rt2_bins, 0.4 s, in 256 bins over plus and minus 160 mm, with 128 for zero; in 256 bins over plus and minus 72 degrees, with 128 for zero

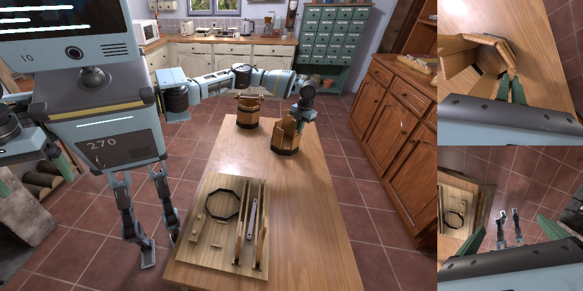R 417 -113 1185, 0 0 -100, 0 -100 0, 110. L 164 809 947, 0 -1 -100, 97 25 0, 8. Base. Camera 836 159 1510, -75 26 -61, 34 94 -2

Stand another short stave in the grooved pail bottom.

0 128 128 128 128 128 128 0 128 128 123 128 128 128 255 128 128 128
